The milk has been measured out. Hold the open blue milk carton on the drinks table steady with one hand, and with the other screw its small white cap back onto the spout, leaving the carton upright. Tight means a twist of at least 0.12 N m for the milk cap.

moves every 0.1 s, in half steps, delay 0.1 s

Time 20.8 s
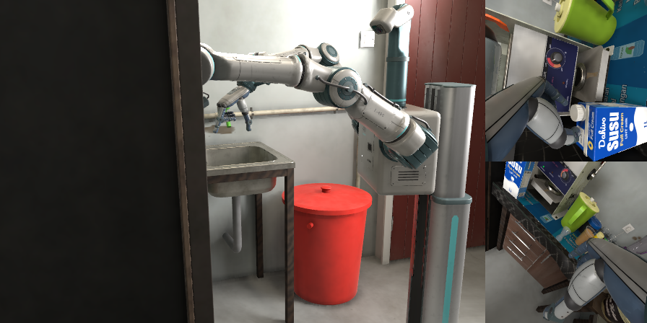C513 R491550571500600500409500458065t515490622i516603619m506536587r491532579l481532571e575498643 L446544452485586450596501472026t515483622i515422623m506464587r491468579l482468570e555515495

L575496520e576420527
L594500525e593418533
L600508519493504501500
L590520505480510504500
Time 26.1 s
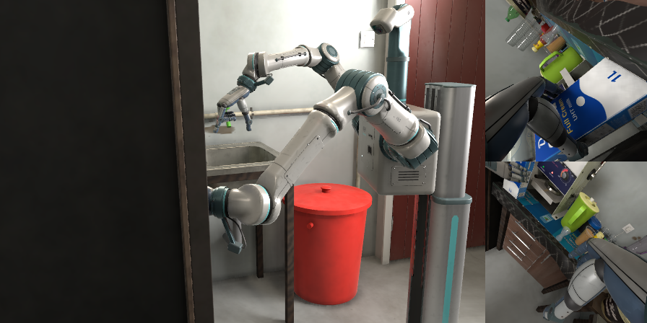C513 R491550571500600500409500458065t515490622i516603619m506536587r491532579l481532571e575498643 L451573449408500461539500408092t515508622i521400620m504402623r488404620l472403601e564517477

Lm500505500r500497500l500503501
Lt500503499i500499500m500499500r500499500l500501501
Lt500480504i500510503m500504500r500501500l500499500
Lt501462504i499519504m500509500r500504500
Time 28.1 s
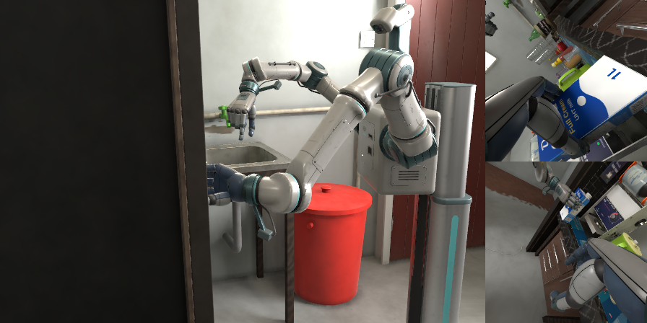C513 R502556573500600500462500408033t516511622i516583623m506536586r491531577l482532570e568514660 L469568462402500478522500402085t518506623i521404621m504409623r487409620l472410604e576507476

R534518507501434498500 L538526578501528503500t494451495
R532516506501432498500t500503500 L536532579501526503500
R531516508501432498500t501515498i501484500m500499498r500499497l501500499 L534536578500526500500
R530516507501434498500t500503500i500499500m500500499r500500499l501500500 L531538579500526500500
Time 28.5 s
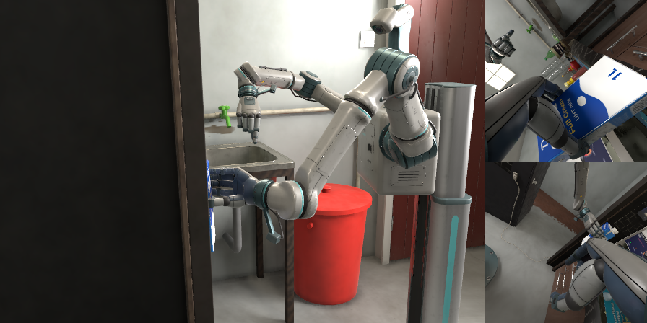C513 R509559575499600500511500401033t515511622i515583623m506536587r491531578l482532570e563523661 L478575479400500498502500400084t518506623i521405622m505409623r488409620l472410604e579507474

R526514506501434498500t501513498i501489500m500499497r500499497l501500498 L529538578499526502500
R522512506501434498500t500494501i500508500m500501501r500500501l500501501 L530540576499524502500t494451495i500520502r500505500
R518510504501432498500e467518462 L532542577500524500500
R514508502501432498500 L532538577500524500500
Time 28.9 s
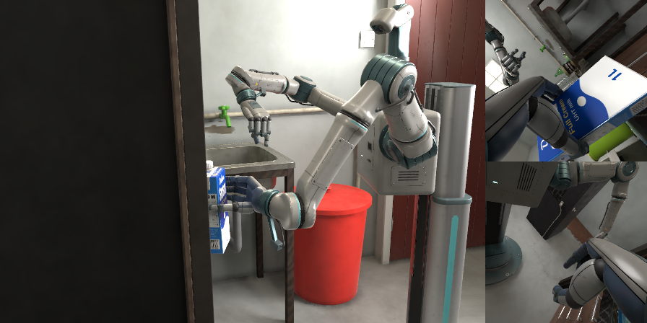C513 R515562577500600499562500421027t515516622i516579623m506536586r492531578l482532570e555528655 L485585498402500518482500402084t517506623i522405622m505409623r488409619l472410604e576512471

R512510503503434499500 L531538579500526500500t493452495r501506500
R508508502503434499500 L531534579500524500500
R506504501503434499500 L533530580500522500500
R502504501502432501500 L534526582499522502500
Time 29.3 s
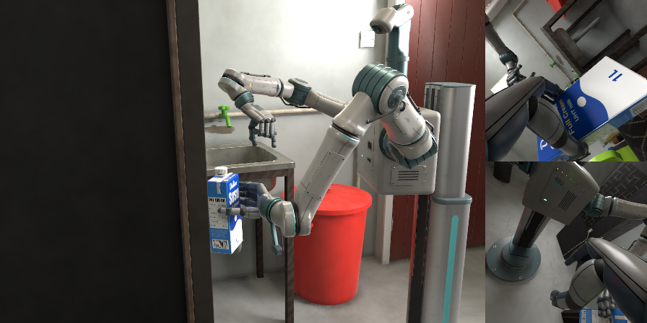C513 R517563577500600499589499455032t515513622i516582623m506537587r491531578l482533570e551528647 L491592514406500533467500406085t516507622i522405622m505409623r488409619l473409604e572515471

R497502501502432501500 L534522582499520502500
R496500500502434501500e500466434 L533516584500518500500
R494500499502434501500e514448429 L534512587500518500500
R494498499502434501500 L534510587500518500500
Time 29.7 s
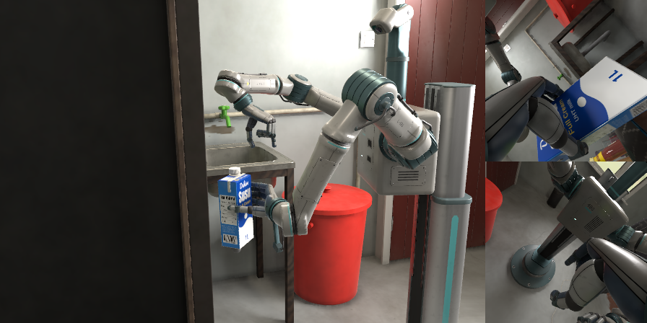C513 R516564577500600499600500503032t515513622i515582623m506537587r491531578l482533570e549524635 L499597532411500546454500411085t516507622i522405622m505409623r488409619l473409604e567518473

R494498499502434501500 L535510585500518500500
R491498500502434501500 L536510583500516500500
R491496500502434501500 L536508583500516500500
R491498500502436501500 L533508580500516500500
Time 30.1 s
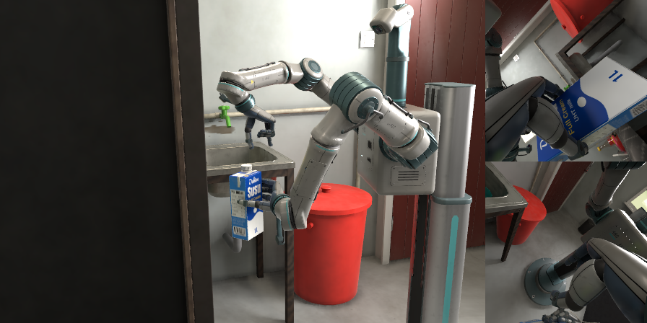C513 R514564577501600500586500551032t515513622i515582623m506537587r491531579l482533570e556511618 L506600551417500557443500417085t516507622i522406622m505409623r488409619l473409604e562520477

R490500502502440501500e511488485 L528508575500516500500i499518502m500514499
R491500500499450502500e508490497 L523506559499512502500
R495498497499460502500e505494504 L520504547499510502500
R498498499500474500500 L515502529
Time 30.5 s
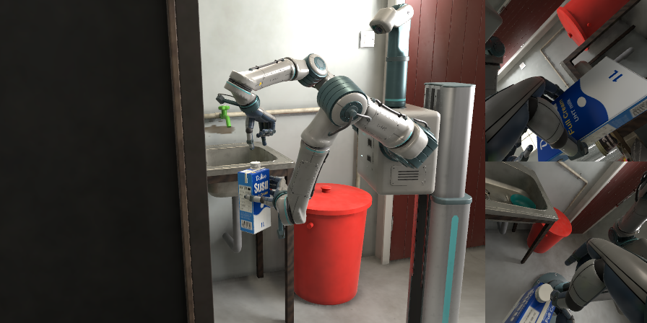C513 R512564578500600500558500581032t515513622i515582623m506537587r491531579l482533570e559508614 L512602566424500565435500424085t516507622i522405622m505409623r488409619l473409604e556522483

L506498512500502500500
hold
hold
hold
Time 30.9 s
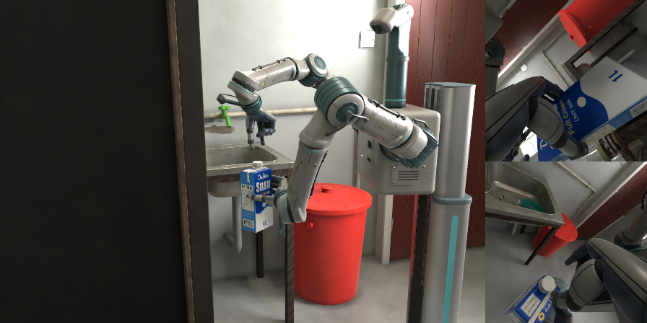C513 R511564578500600500552500586032t515513622i515582623m506537587r491531579l482533570e559508614 L513602569425500566434500425085t516507622i522405622m505409623r488409619l473409604e554523485

hold
R500522500498500499500t500503500i500498500e493508506
R498546499496500498500e484518510
R496556498e480522508
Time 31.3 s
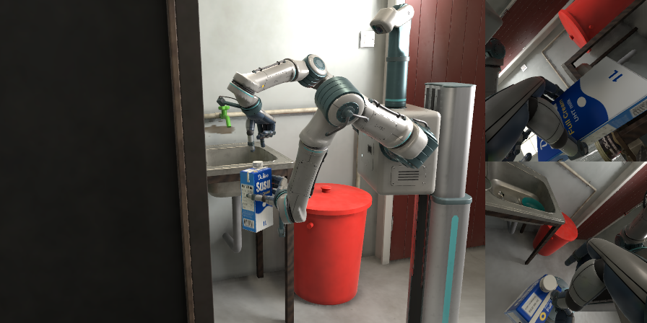C513 R511567577501600499552500585030t515514622i516581623m506537587r491531579l482533570e559508615 L513602569425500566434500425085t516507622i522405622m505409623r488409619l473409604e554523485

R498554499498500499500t500504499i500498500r500500499e483520508
R500544500498500499500t501517496i501485499m500499497r500499497l501499498e486516507
R502532501t500504499i500494500m500500499r500500499l501500500
R502516501t501516496i501481497m500499497r500499497l501499498
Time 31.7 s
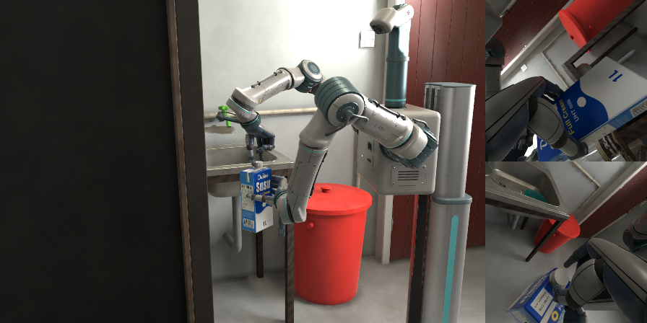C513 R511578577502600498552501585013t516525620i516571623m507536585r492531577l482532569e554513617 L513602569425500566434500425085t516507622i522405622m505409623r488409619l473409604e554523485

Rt499490502i499509500m500500502r500501501l500500502
hold
Rt499488502i499512500
Rt500495500i500504500
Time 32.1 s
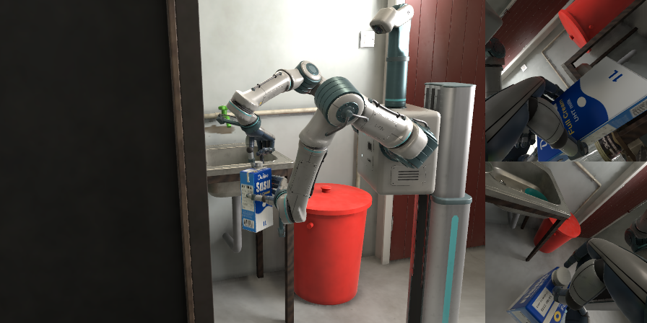C513 R511579577502600498552501585024t515518622i515578623m507536587r492532578l482532570e554514617 L513602569425500566434500425085t516507622i522405622m505409623r488409619l473409604e554523485

Rt500499500
Rt500513500i500487500
R501498498t500512500
Ri500489500
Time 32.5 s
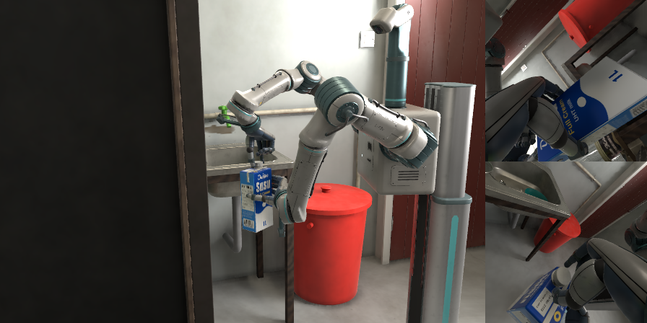C513 R511579577502600498552501585019t515521622i515574623m507536587r492532578l482532571e554514617 L513602569425500566434500425085t516507622i522405622m505409623r488409619l473409604e554523485

R500500500t500508500 Lt494453496i500518502r500507501l499503501
R500500500t500504498i501491499m500500499r500499499l501500500
Rt502520492i504474493m500499497r500499496l501500497
Rt505535483i508459484m500498496l502499496 Li499517502r500506501l500501500
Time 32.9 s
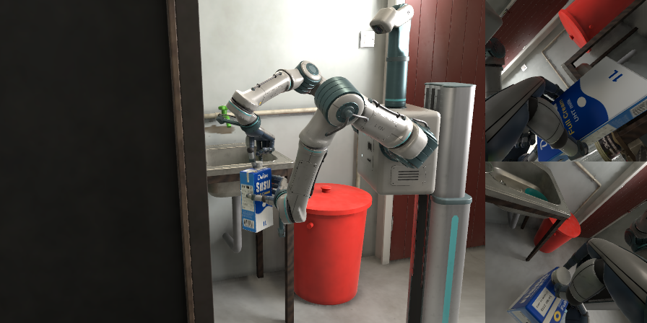C513 R511579577502600498552501585012t515525622i515569623m507536587r492531578l482532571e554514617 L513602569425500566434500425085t516507622i522406622m505409623r488409620l472409604e554523485

Rt505539479i508457480m500498496r500499496l502499496
Rt506541478i509456479m500498496r500499496l502499496 Lr500505500l500499500
R500502500m500498496r500499496l501499496 Li500517502r500504500l500498499
R500502500500512500500m500499496r500499496l501499496
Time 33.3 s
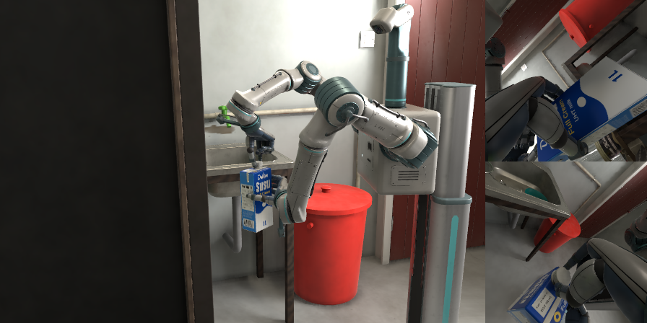C513 R511579577502600498552501585008t515527621i515567623m507534582r492530573l483530565e554514617 L513602569425500566434500425085t516507622i522405622m505409623r488409620l472408603e554523485

R501502498501536498500t505539479i509455479m500499496r500499496l501500496 Lt494452495r501506500l500501500
R501500498501562498500m500499496r500499496l501500497
R501500498501584498500m500499496r500499496l501500498
R503500499501598498500m500499496r500499496l500500498 Ll500497499
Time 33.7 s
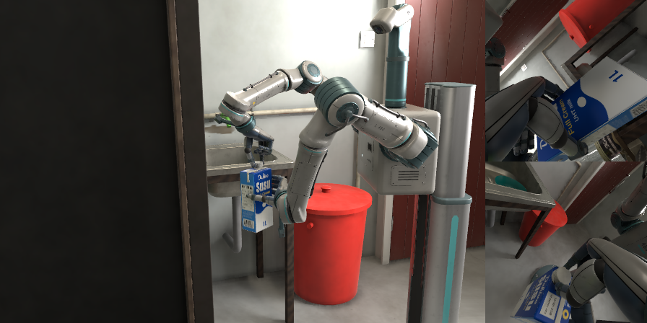C513 R511579577502600498577500563007t515528621i515568623m507532577r492529569l484530560e555514614 L513602569425500566434500425085t515507622i522405622m505409623r488408620l472408603e554523485

R503502499501602498500 Lr500507501l500491496
R500500500501604498500m500500497r500500496l500501499 Lt495452495m499515499l500494497
R501500498502604496500 Ll500501500
R501500498502602496500m500500497l500501499 Lr500506501l500501500
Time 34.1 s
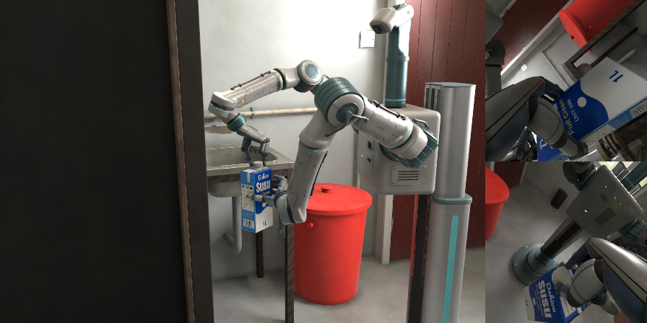C513 R511580577502600498600498491007t515528621i515568623m507532573r492528566l483530558e555513617 L513602569425500566434500425085t516507622i522405622m505409623r488408620l472401600e554523485

R501502498501602498500 Lt495453496i499516502l499496498
R501500498500602500500t506539480m500501498r499500498
R502500496500604500500e558446536 Lr500505500l500496498
R502500496501604498500
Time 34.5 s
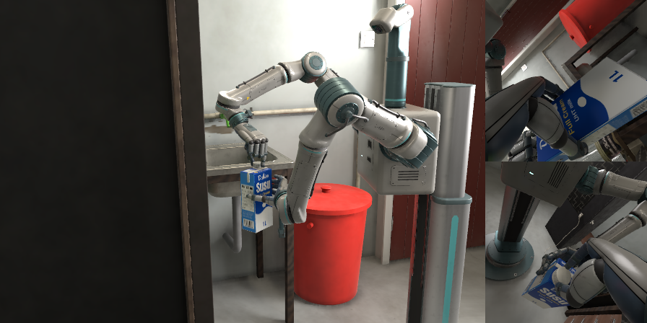C513 R511580577502600499557498418008t515527621i515567623m507533570r492528564l483531556e564503629 L513602569425500566434500425085t516507622i522405622m505409623r488409620l472399598e554523485

R502500496501602498500e572446507
R499500497501604498500 L499496502
R500500496500604500500e583450475
R502500496500600500500
